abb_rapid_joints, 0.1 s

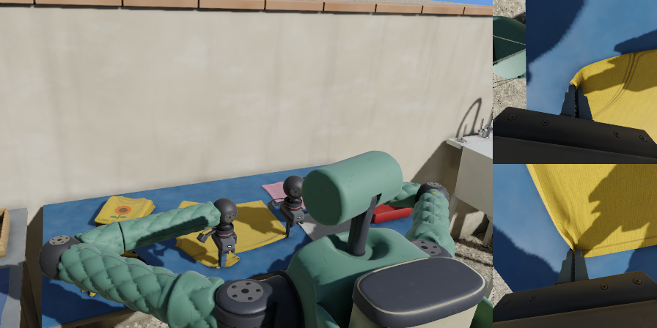R joints 82 52 -86 119 85 -90 -24, 667 -202 815, 0 0 -100, 100 1 0, 3. L joints 83 45 -88 128 83 -91 -6, 581 109 815, 0 0 -100, 100 1 0, 3. Torso joints 526. Base. Camera -525 526 1736, 83 -37 -41, -38 -92 5
T_ROB_R: MoveAbsJ [82.3,52.0,-86.3,118.9,84.6,-89.9,-23.8], vmax, fine, tool0;
T_ROB_R: g_MoveTo 2.8;
T_ROB_L: MoveAbsJ [82.8,45.1,-88.2,128.2,83.4,-90.7,-6.4], vmax, fine, tool0;
T_ROB_L: g_MoveTo 3.5;
Set_torso [526.2];
Set_base [0.0,0.0,0.0];

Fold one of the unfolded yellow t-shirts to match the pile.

T_ROB_R: MoveAbsJ [82.6,52.0,-86.1,118.9,84.9,-90.2,-23.8], vmax, fine, tool0;
T_ROB_R: g_MoveTo 0.4;
T_ROB_L: MoveAbsJ [83.9,45.1,-87.6,128.2,84.7,-91.2,-6.5], vmax, fine, tool0;
T_ROB_L: g_MoveTo 3.3;
Set_torso [525.2];
